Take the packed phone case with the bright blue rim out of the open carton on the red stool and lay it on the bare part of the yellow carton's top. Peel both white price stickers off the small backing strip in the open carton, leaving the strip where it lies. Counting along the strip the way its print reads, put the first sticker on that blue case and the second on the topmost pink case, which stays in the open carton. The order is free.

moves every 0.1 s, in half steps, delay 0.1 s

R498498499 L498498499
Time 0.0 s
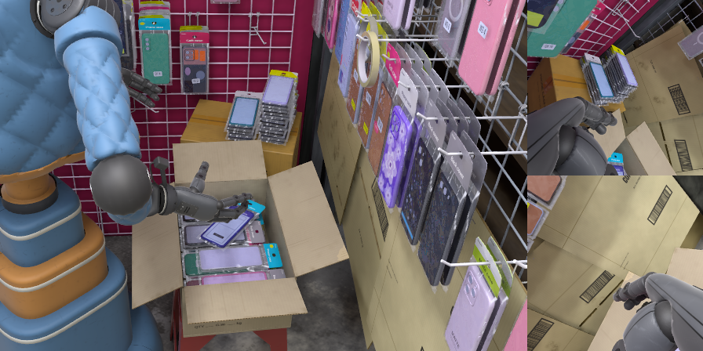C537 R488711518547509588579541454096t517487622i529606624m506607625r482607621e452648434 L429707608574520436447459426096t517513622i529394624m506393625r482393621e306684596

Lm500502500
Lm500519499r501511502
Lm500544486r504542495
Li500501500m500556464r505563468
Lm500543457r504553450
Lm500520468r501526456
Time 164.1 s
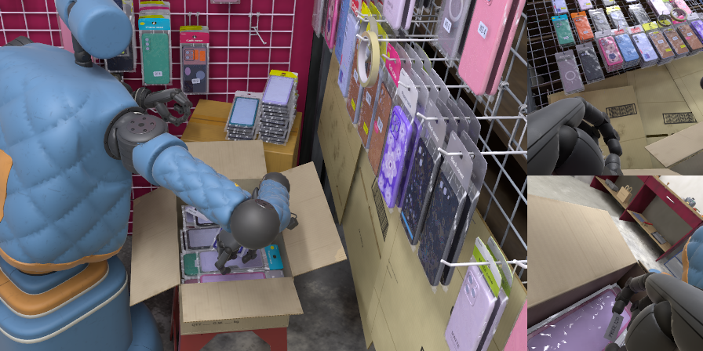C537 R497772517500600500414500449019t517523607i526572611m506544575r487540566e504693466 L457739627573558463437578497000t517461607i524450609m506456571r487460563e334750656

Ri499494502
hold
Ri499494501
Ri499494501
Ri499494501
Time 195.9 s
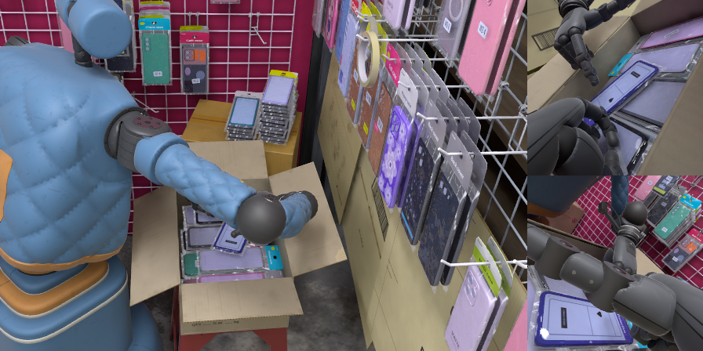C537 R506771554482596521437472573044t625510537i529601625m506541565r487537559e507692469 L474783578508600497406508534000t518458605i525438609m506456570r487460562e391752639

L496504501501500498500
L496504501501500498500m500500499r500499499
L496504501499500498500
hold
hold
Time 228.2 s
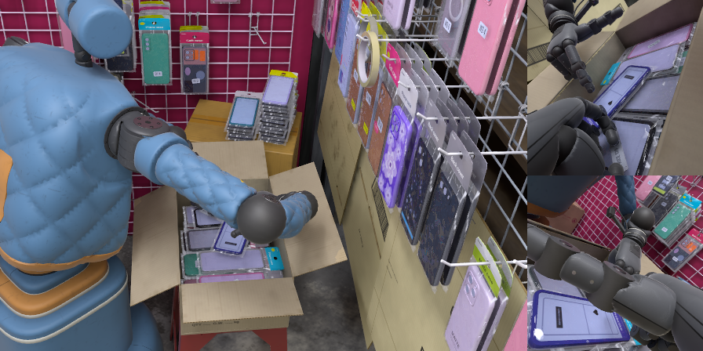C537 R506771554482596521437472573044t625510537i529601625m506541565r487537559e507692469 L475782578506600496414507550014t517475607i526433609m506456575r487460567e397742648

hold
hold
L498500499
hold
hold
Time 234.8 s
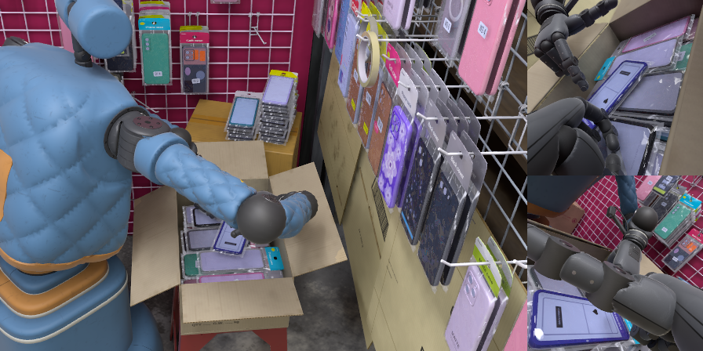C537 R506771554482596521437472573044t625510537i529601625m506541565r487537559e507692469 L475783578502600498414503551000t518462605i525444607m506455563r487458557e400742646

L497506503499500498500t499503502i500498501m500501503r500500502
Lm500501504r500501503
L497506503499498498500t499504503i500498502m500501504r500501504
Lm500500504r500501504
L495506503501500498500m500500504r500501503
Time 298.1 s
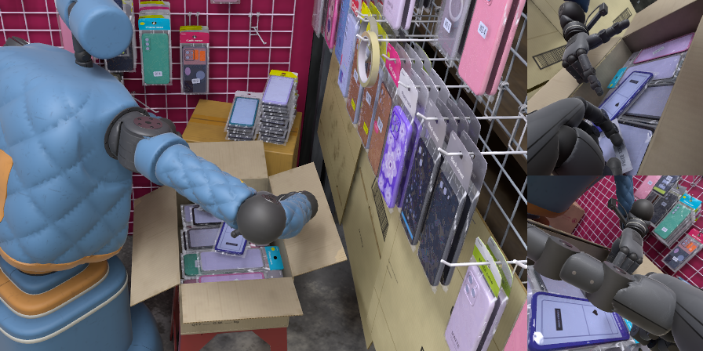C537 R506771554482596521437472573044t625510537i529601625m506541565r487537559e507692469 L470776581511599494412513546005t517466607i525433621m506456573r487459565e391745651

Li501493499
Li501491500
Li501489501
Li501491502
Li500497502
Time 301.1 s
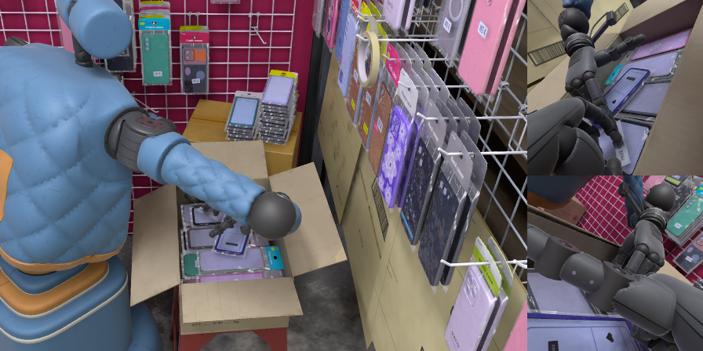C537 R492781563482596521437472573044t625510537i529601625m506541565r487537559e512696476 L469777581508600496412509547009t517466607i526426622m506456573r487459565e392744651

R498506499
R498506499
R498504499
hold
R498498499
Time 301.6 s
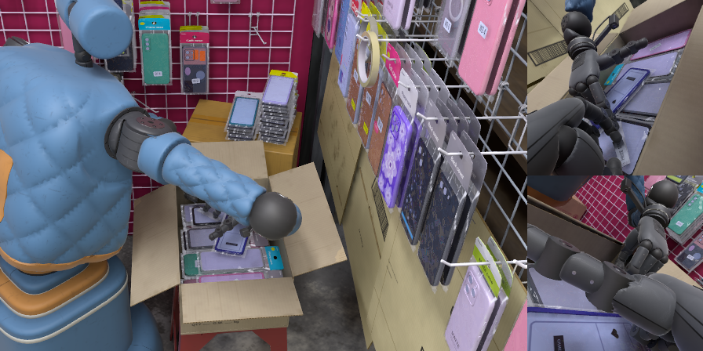C537 R492782563482596521438472573044t625510537i529601625m506541565r487537559e513697477 L469777581508600496412509547009t517466607i526426622m506456573r487459565e392744651

hold
Ri500499501
hold
Ri500498501
hold
Ri500503498
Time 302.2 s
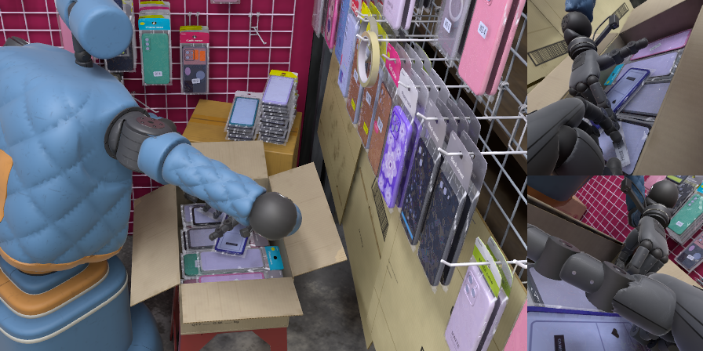C537 R492782563482596521437472573044t625510537i528600625m506541565r487537559e513697477 L469777581508600496412509547009t517466607i526426622m506456573r487459565e392744651

Ri500506497
Li500501500
Ri500501500
Ri499496501
Ri499495502
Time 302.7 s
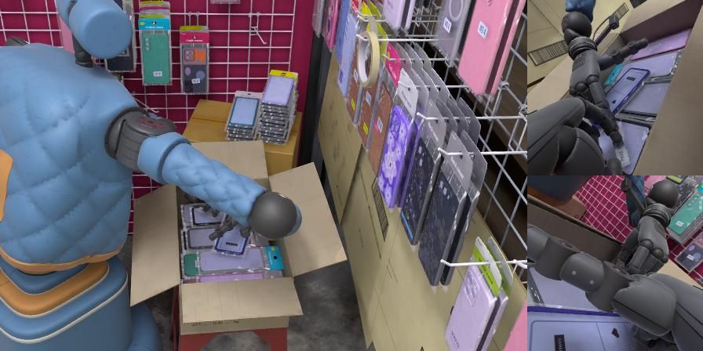C537 R492783563482596521438472573046t625510537i529605623m506541565r487537559e513697477 L469777581508600496412509547008t517466607i526426622m506456573r487459565e392744651

hold
R498498501
R498500501
Ri500498500 L498496499
Ri500498501 L498494501
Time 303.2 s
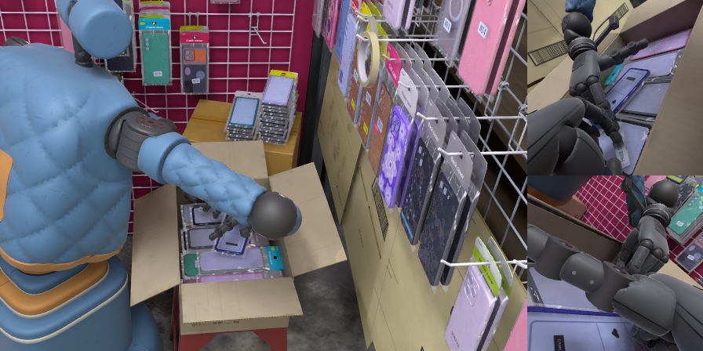C537 R492783563482596521437472573044t625510537i529601625m506541565r487537559e513697478 L469777581508600496412509547008t517466607i526427622m506456573r487459565e392744651

Ri500497501 L498492501502500501500i500501500
L498492501501500502500i500502500
L496490499501500502500
L496490501503500503500
Ri500498500 L498490501503500503500
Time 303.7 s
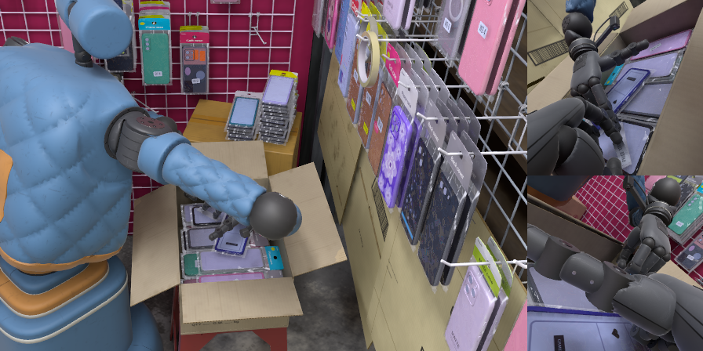C537 R492783563482596522438472573044t625510537i528600625m506541565r487537559e513697478 L469776581506600497412507547007t517466607i526428622m506456573r487459565e393744651

Ri500500499 L498490501503500503500
Ri500501499 L498488501503500505500
L496488501503500505500
L496492501503500503500
Ri499497501 L498494499
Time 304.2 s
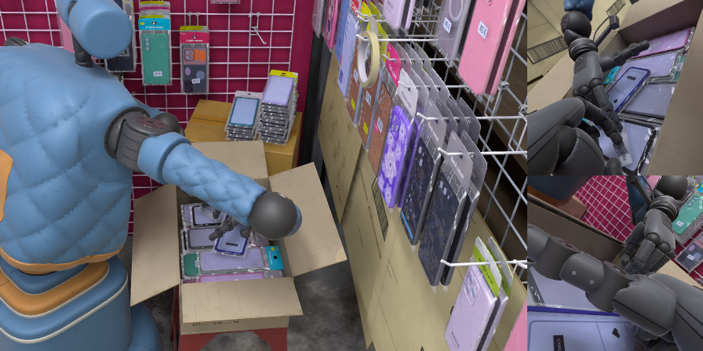C537 R492783563482596521438472573044t625510537i529601624m506541565r487537559e513697478 L468773582502600500412502547007t517466607i526428622m506456573r487459565e396742651

Ri499494502 L498496499
hold
Ri499494502
hold
Ri500497501 L498490499
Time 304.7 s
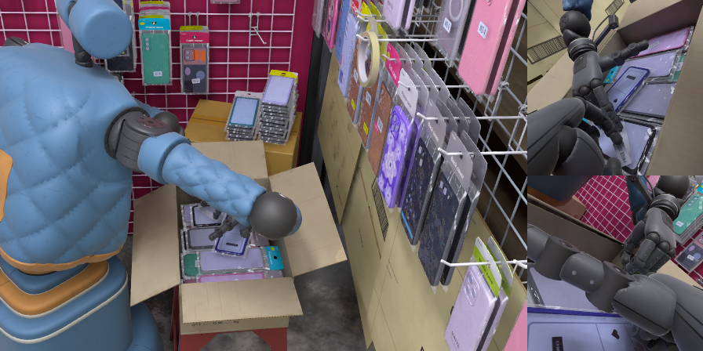C537 R492783564482596522438472573043t625510537i528598626m506541565r487537559e513697478 L468773582502600501412501547007t517466607i526428622m506456573r487459565e396741651

Ri500501500 L498474499
Ri500503499 L499460502
Ri500505498 L499452504500496500500
Ri500506498 L502446507499492498500
R498498499i500504498 L509442515497486495500
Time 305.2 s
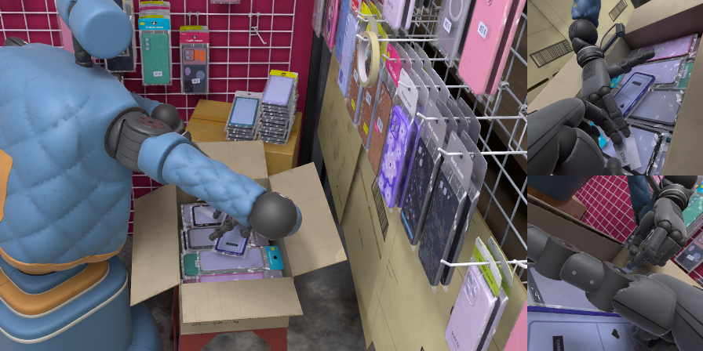C537 R492783563482596522438472573044t625510537i528600625m506541565r487537559e513697478 L468766582502600501411502546007t517466607i526428622m506456573r487459565e399739652

Ri500501499 L509444519495482495500e508482510
Ri499497500 L509452519495482495500
Ri499497501 L507466514497486495500
R491498502 L502484507
R487498503i499494502 L499494502500498500500
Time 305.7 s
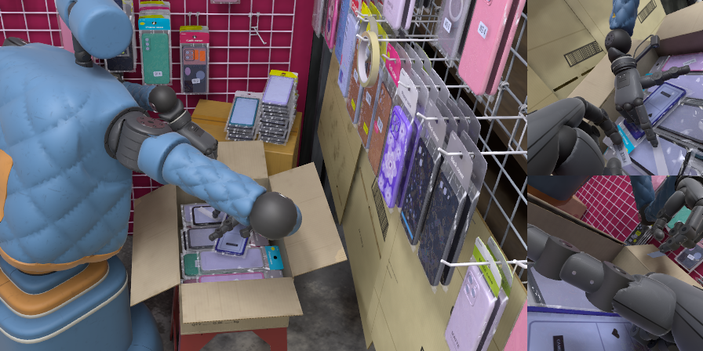C537 R492783563482596521437472573045t625510537i529602623m506541565r487537559e513697478 L471753586507600498406507532007t517466607i526428622m506456573r487459565e401735653

R487498503i499494502
R489498503i499494502
R487498503i499494502
R487500503i499496501
R487500503i500500501
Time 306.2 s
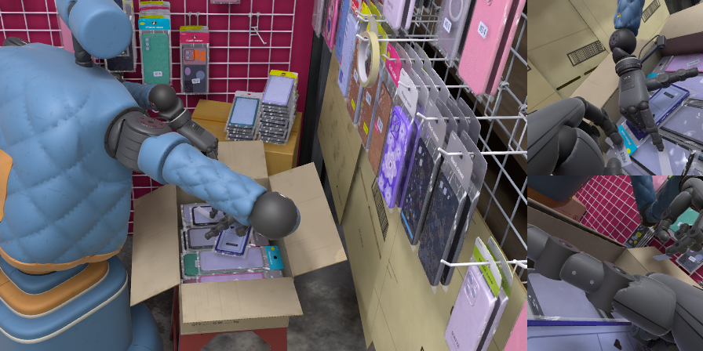C537 R489783564482596522438472573042t625510537i528597626m506541565r487537559e513698478 L471752587507600498405507531007t517466607i526428622m506456573r487459565e401735653

R487500503i500504499
R487502501i501507498
R487500501i500506498
R487498503i500506497
R486498505i500504498
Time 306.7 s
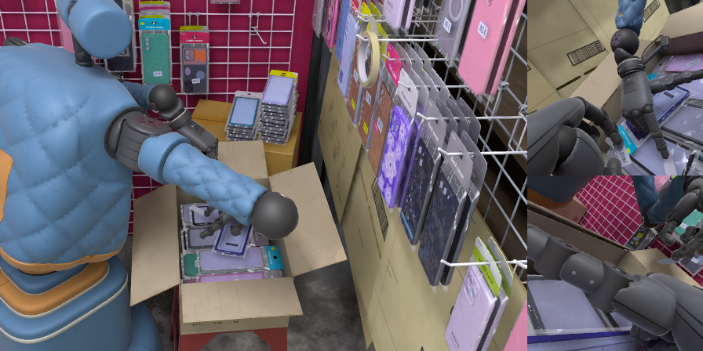C537 R486783565482596521438472573045t625510537i529603624m506541565r487537559e513698478 L471752587507600498405507531007t517466607i526428622m506456573r487459565e401735653

R487498503i500499500
R489498503i499496502
Ri499494502
Ri499494502
Ri499492502
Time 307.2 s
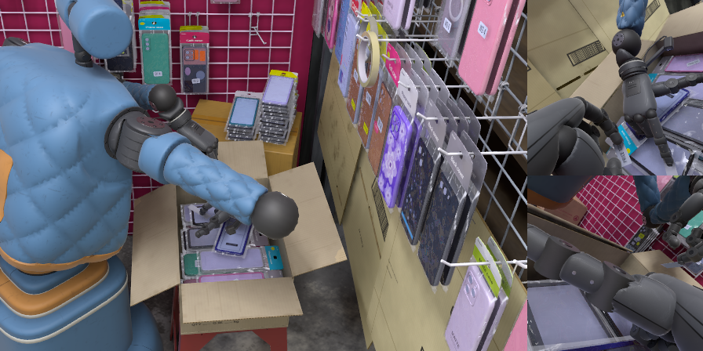C537 R483783566482596521438472573045t625510537i529603624m506541565r487537559e514698479 L471752587507600498405507531007t517466607i526428622m506456573r487459565e401735653

Ri499491502
Ri499491502
hold
Ri499495501
Ri500498500
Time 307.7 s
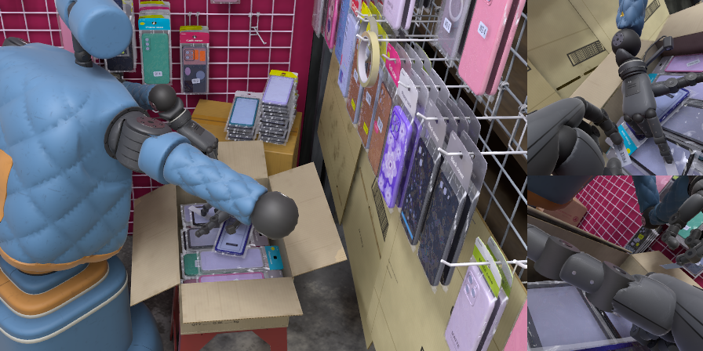C537 R483783566482596522438471573042t625510537i528597626m506541565r487537559e514698479 L471752587507600498405507531007t517466607i526428622m506456573r487459565e401735653

R499496498i500501500
R501486496i500503499
R503474488i500505499
R511464474i500503499
R517458457500502500500i500501500
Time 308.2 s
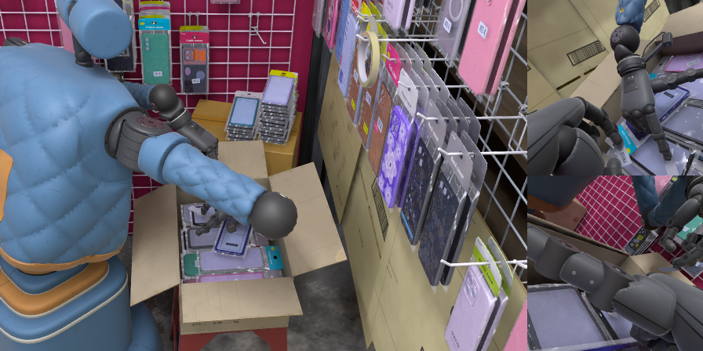C537 R484780565482596521438472573044t625510537i528600625m506541565r487537559e512697477 L471752587507600498405507531007t517466607i526428622m506456573r487459565e401735653

R519450443500506500500i500499500
R520444433502508501500
R517440426501510502500i500499500e421472421
R516438424501514502500e410478427
R516440424501516502500e407478436
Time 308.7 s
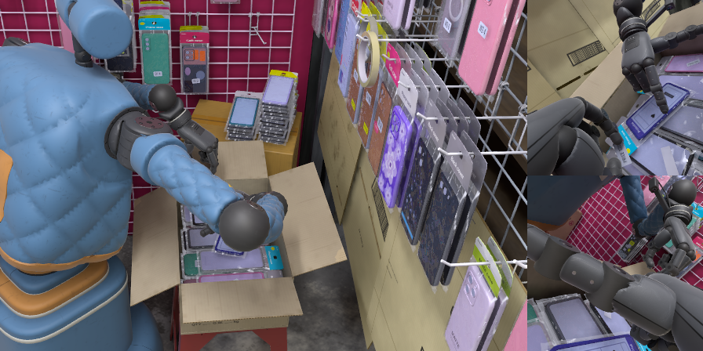C537 R490765546483596524444471577044t625510537i529600625m506541565r487537559e490687454 L471752587507600498405507531007t517466607i526428622m506456573r487459565e401735653

R516442422502516501500e406478448
R519446418504518501500e404482456
R520450414503522503500e404484464
R521456412503526503500e410486474
R523460411503528503500e416488482
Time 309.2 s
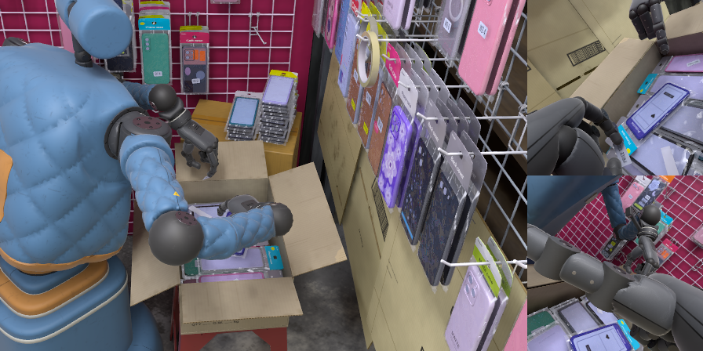C537 R495751526486595529457468585044t625510537i528600625m506541565r487537559e467683443 L471752587507600498405507531007t517466607i526428622m506456573r487459565e401735653

R523462411504530501500e422490490
R523466411504532501500e431492494
R523466413504530501500e445494498
R520470423504526501500e461496500
R515476442501520502500e475496502
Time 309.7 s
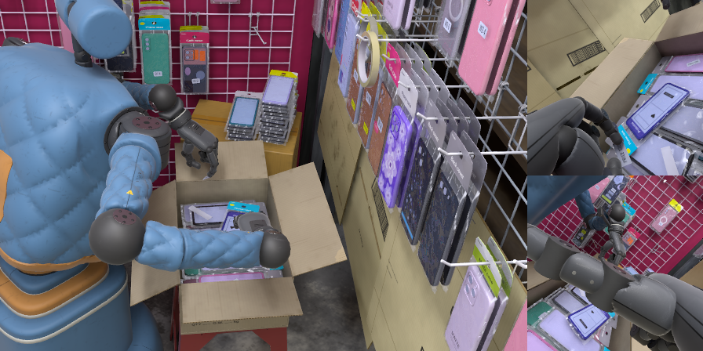C537 R502741501494593536484463592044t625510537i528600625m506541565r487537559e445680440 L471752587507600498405507531007t517466607i526428622m506456573r487459565e401735653

R508484463499512502500
R502492484500506500500
hold
hold
Lt499503504i499506501
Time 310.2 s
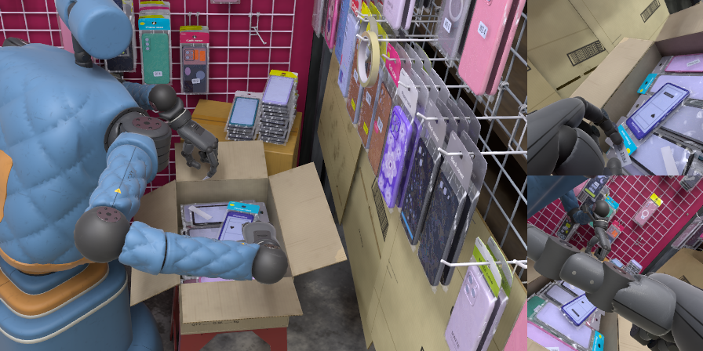C537 R505738492498593538495462592044t625510537i528600625m506541565r487537559e440680440 L471752587507600498405507531007t517466607i526428622m506456573r487459565e401735653

Lt502489504i500505501
Lt501490505i499506501
Lt502488503i499506501
R498496499 Lt501492502i499506500
Lt501496503i500506500
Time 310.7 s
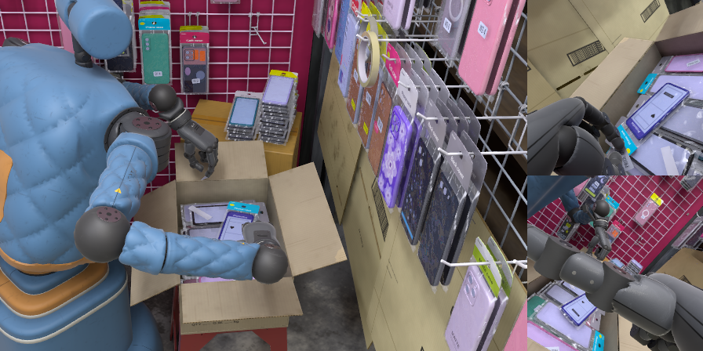C537 R505738492498593538494462592044t625510537i528600625m506541565r487537559e440680440 L471752587507600498405507531000t518456613i525436624m506456573r487459565e401735653

Lt499500505i499506500
Lt498505507i499505500
Lt498506507i500501501
Lt498507505i500495501
Lt499505503i501491501
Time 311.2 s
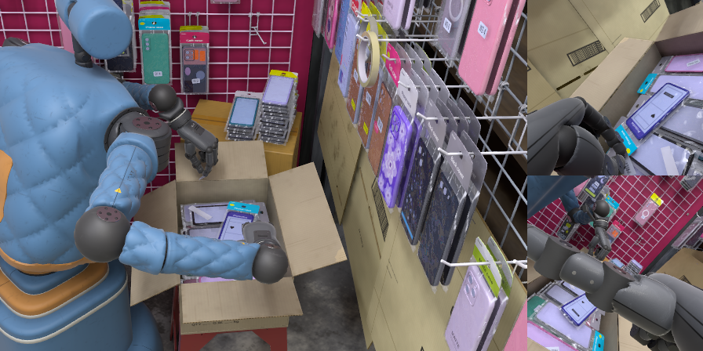C537 R505738492498593538494462592044t625510537i528600625m506541565r487537559e440680440 L471752587507600498405507531000t517459622i524442625m506456573r487459565e401735653

Li501494500
Li501494500
Li500496499
Li500498499
Li500503499
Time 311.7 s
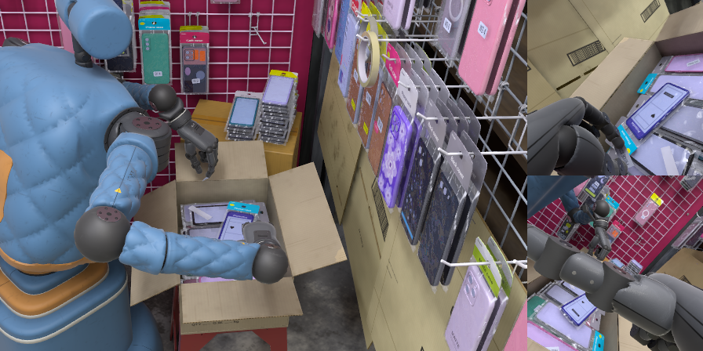C537 R505738492498593538494462592044t625510537i528600625m506541565r487537559e440680440 L471752587507600498405507531002t516463624i525433624m506456573r487459565e401735653

L503500488500498500500i499507500
L512506470500494500500
L523512452500490500500i499506500e533500459
L531516436500486500500i499505500e550478459
L535518429500484500500i500502501e556472451
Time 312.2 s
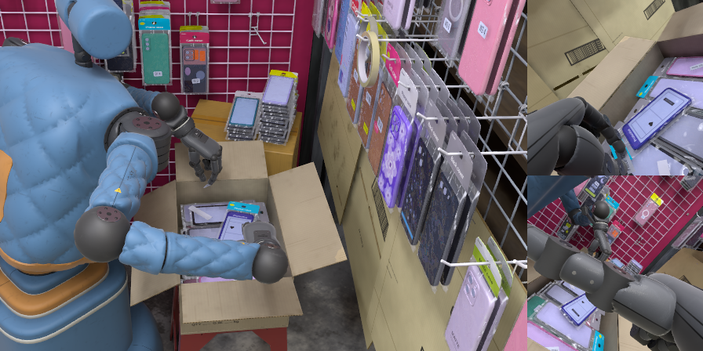C537 R505738492498593538494462592044t625510537i528600625m506541565r487537559e440680440 L475755579506600498404507526000t516463624i525440624m506456573r487459565e405735648

L536520427500482500500i500498501e548488434
L536522427500482500500i500493501
L535522429500484500500
L531528444500488500500i500494500
L526536463500492500500i500494500
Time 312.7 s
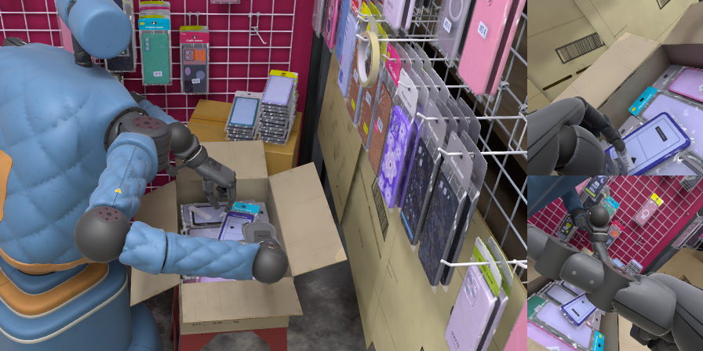C537 R505738492498593538494462592044t625510537i528600625m506541565r487537559e440680440 L486762559505600499401505510000t516463624i525436625m506456573r487459565e418732629

L519538482i500495499
L514534493i500499499
L507522498i499505499
L500508500i499506499
hold
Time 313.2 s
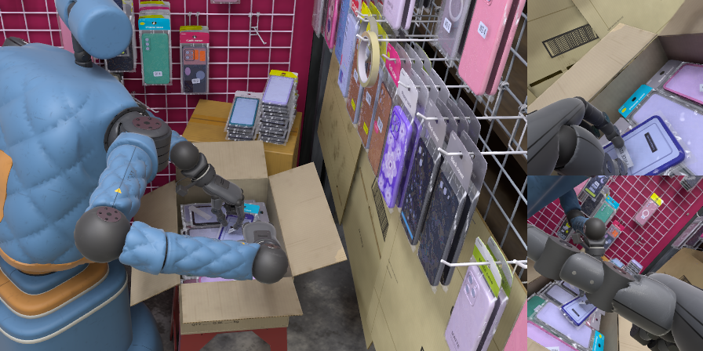C537 R505738492498593538494462592044t625510537i528600625m506541565r487537559e440679440 L490771555505600500400505508001t516463624i525434624m506456573r487459565e419734621

hold
hold
hold
L502502501
L504506499
L504508499
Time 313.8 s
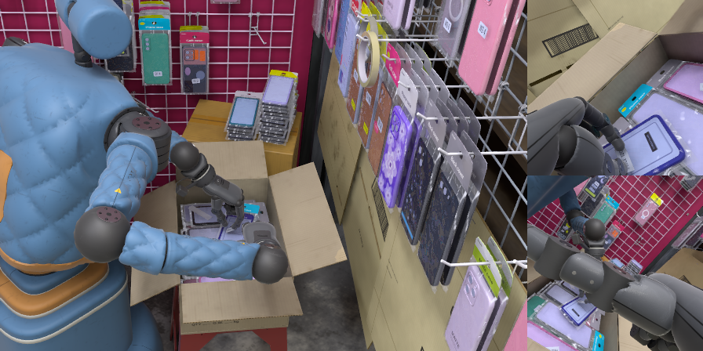C537 R505738492498593538494462592044t625510537i528600625m506541565r487537559e440680440 L491771555505600500400505508000t516463624i525437624m506456573r487459565e418735621

L504508499
L504508499
L502508499
L502508501
L500506500e501498502
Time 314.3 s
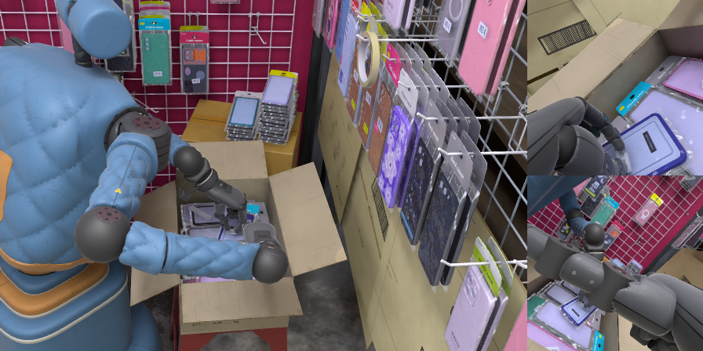C537 R505738492498593538494462592044t625510537i528600625m506541565r487537559e440680440 L492775555505600500400505508000t516463624i525437624m506456573r487459565e418735620

L499506502
L499508502
Lt500500499
hold
hold
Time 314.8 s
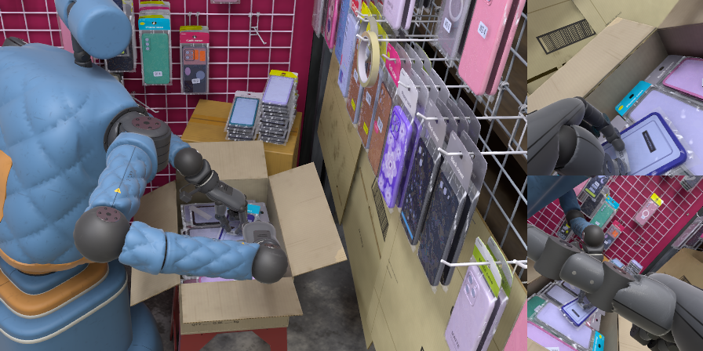C537 R505738492498593538494462592044t625510537i528600625m506541565r487537559e440680440 L493775555505600499400505508000t516463623i525437624m506456573r487459565e418735620

Li500494499
Lt500498500
Lt501497500i501494499
Lt501498501i501493499
Lt500500502i501492500
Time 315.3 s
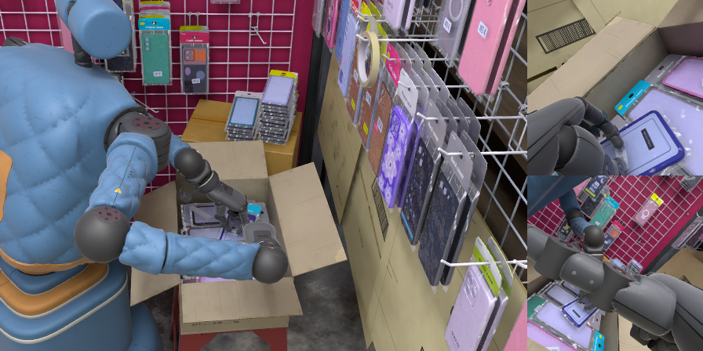C537 R505738492498593538494462592044t625510537i528600625m506541565r487537559e440680440 L493776555505600499400505508000t516459622i525433622m506456573r487459565e418735620

Lt499504502i501489501
Lt498509503i501487502
hold
Lt498510501
Lt498513501
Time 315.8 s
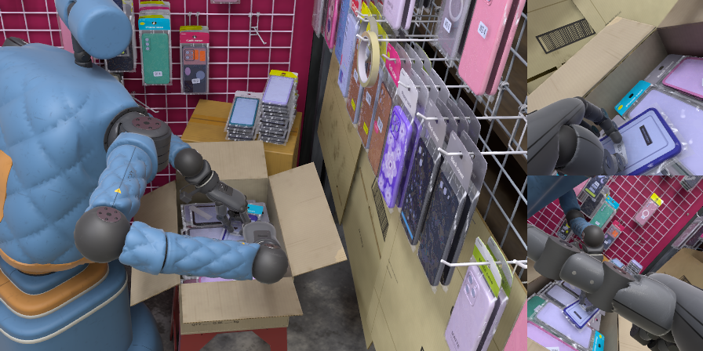C537 R505738492498593538494462592044t625510537i528600625m506541565r487537559e440680440 L493776555505600499400506508002t516457623i526422623m506456573r487459565e418735620

L496506501t499511500i500501500
Lt498514501i500502500
Lt499511501i500503500
Lt499505501
hold
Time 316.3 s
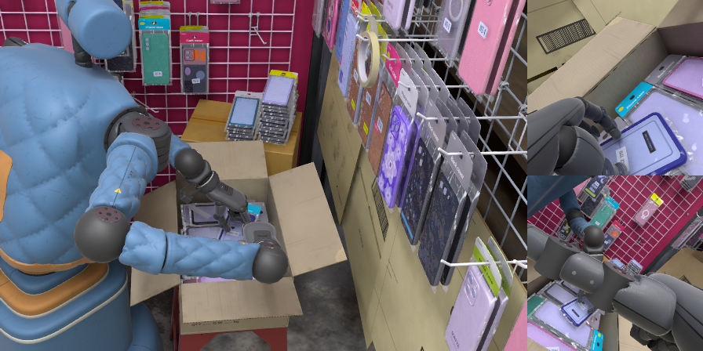C537 R505738492498593538494462592044t625510537i528600625m506541565r487537559e440680440 L493776555506600499400506508012t515467622i527420624m506456573r487459565e418735620

hold
L498498501501500498500
L499492502500500494500
L502488501
L505488497t500502500
L507494496t500501500i500501501
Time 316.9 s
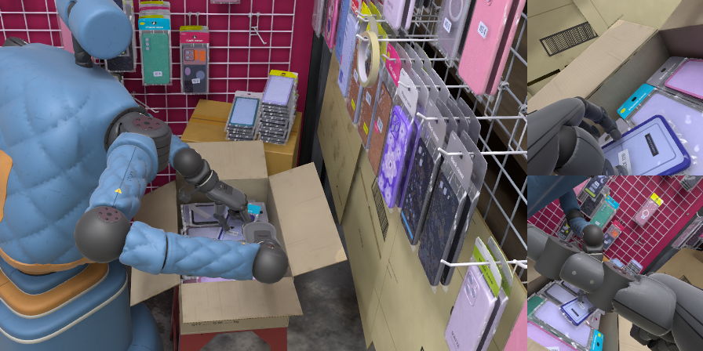C537 R505738492498593538494462592044t625510537i528600625m506541565r487537559e440680440 L494775555508600499401508508014t514469623i527421624m506456573r487459565e418735621

L505500497
L501506498
L500508500
L498506499
L498504501t500501500
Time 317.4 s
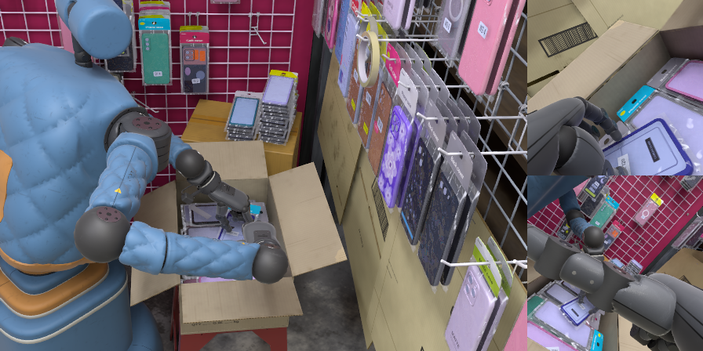C537 R505738492498593538494462592044t625510537i528600625m506541565r487537559e440680440 L495775554508600499401508508014t514470623i526422624m506456573r487459565e419735619

L498500501
L499494502
L499492502t500502500
L500494500t500502500
L500496500
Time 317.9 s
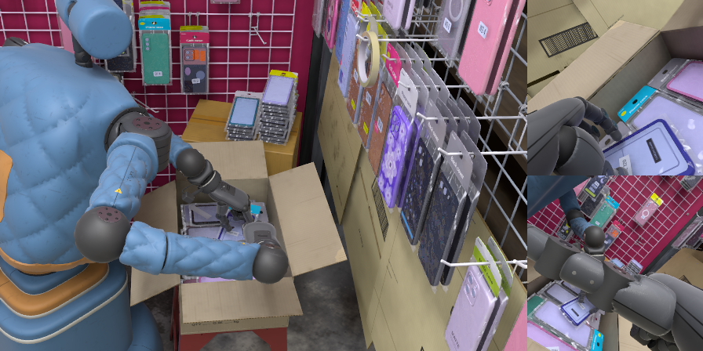C537 R505738492498593538494462592044t625510537i528600625m506541565r487537559e440680440 L495775554508600499401508508015t514471623i526422624m506456573r487459565e419735619

Rt500501500
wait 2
L493478502
L488462507
L486460515501506504500
L488470524502512507500
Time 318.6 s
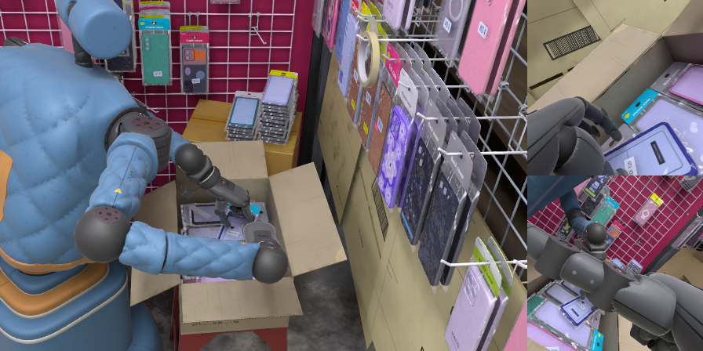C537 R505738492498593538494462592043t625511537i528600625m506541565r487537559e440680440 L494771555508600499401508508017t514472623i526422624m506456573r487459565e419734621

L491482525502512507500
L493492519500510506500
L497496510499506504500
hold
L498498499
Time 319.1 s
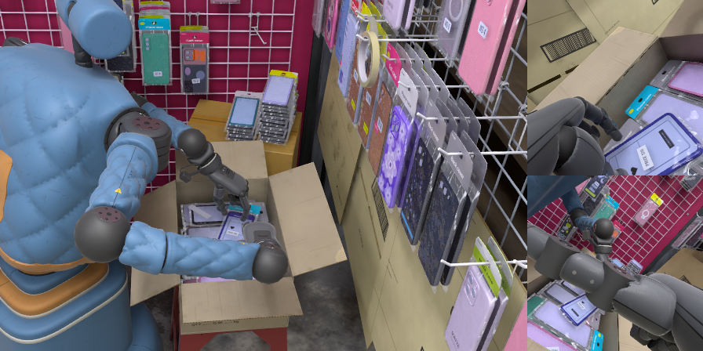C537 R505738492498593538494462592043t625511537i528600625m506541565r487537559e440680440 L492767560502600499401502517017t514472623i526422624m506456573r487459565e419732626

hold
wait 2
L486504498503504505500
L474512497503506511500
L467514500503506513500
L468516498503508513500
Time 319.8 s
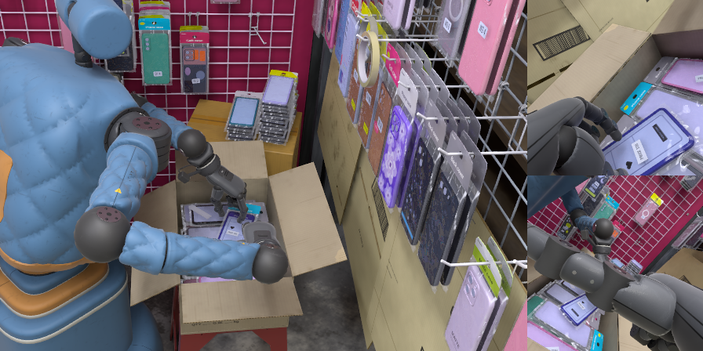C537 R505738492498593538494462592043t625511537i528600625m506541565r487537559e440680440 L490769560498600501402498519017t514472623i526422624m506456573r487459565e419732626

L480516499
L492514500
L498510501499500502500
L499508502
L498502499
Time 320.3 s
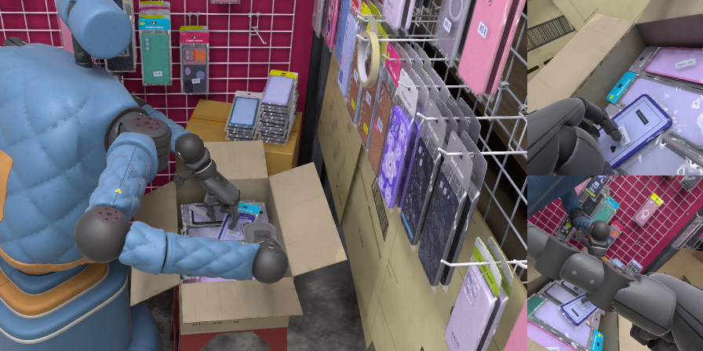C537 R505738492498593538494462592043t625511537i528600625m506541565r487537559e440680440 L485773560491600502403491523017t514472623i526422624m506456573r487459565e418734626

hold
hold
hold
L502496499
L505494497
L507496496
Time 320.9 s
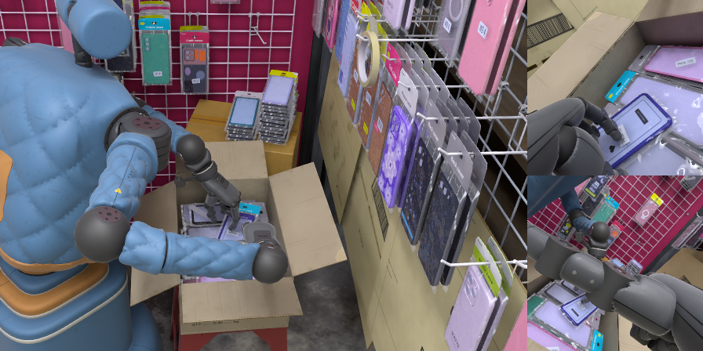C537 R505738492498593538494462592043t625511537i528600625m506541565r487537559e440680440 L486774560491600502403491523017t514472623i526422624m506456573r487459565e418734626

L507498496
L505502497
L500506500
L498506499
L498502499
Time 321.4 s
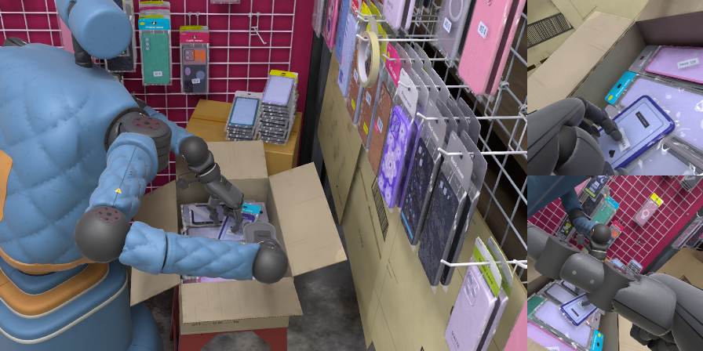C537 R505738492498593538494462592043t625511537i528600625m506541565r487537559e440680440 L487775559491600502403491523017t514472623i526422624m506456573r487459565e419734625

hold
hold
L498494501i500499501
L498490501i500498501
L502488499i500499501
L507490496i500501500
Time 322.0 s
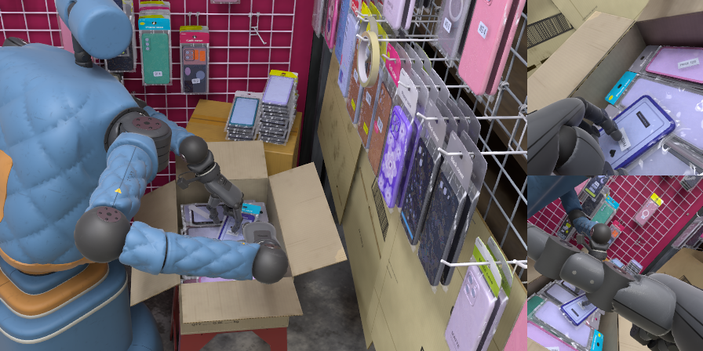C537 R505738492498593538494462592043t625511537i528600625m506541565r487537559e440680440 L488774559491600502403491523017t514472623i527420625m506456573r487459565e419733624

L509494496
L509498498i500501499
L504502499
L501506498
L498506499
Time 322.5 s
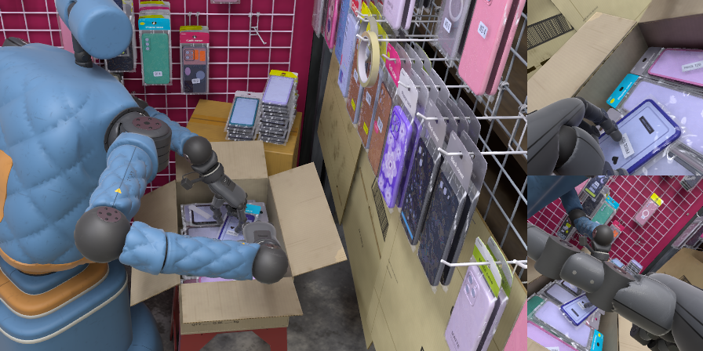C537 R505738492498593538494462592043t625511537i528600625m506541565r487537559e440680440 L490774558491600502403491523016t514472623i526422625m506456573r487459565e420733623

L498504499
hold
hold
L498486499i500498501e505490503
L499470498501502498500e509484504
L504470493502508494500
